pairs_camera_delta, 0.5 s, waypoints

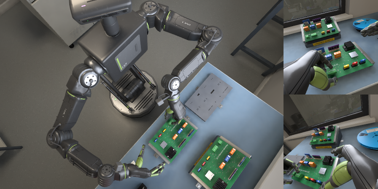R 54 286 684, 58 -48 65, 76 61 -23, 96, tips 15 -12 123, 21 106 124, 4 106 125, -13 107 122, -28 104 102. L 146 133 759, -25 57 78, -75 -62 21, 15, tips 15 -26 125, 15 -68 125, 6 -43 74, -10 -41 66, -21 -39 59. Base. Camera 842, -6 -28 -96

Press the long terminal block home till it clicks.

R: position x=+0 y=+0 z=+0 | L: position x=-3 y=+0 z=+16 rotation rx=-0.2 ry=+1.1 rz=+1.1 grip=-1 thumb thumb_x=+0 thumb_y=+1 thumb_z=+0 index index_x=+0 index_y=+1 index_z=+0 middle middle_x=-1 middle_y=-1 middle_z=+1 ring ring_x=+0 ring_y=+0 ring_z=+0 little little_x=+1 little_y=+0 little_z=+0
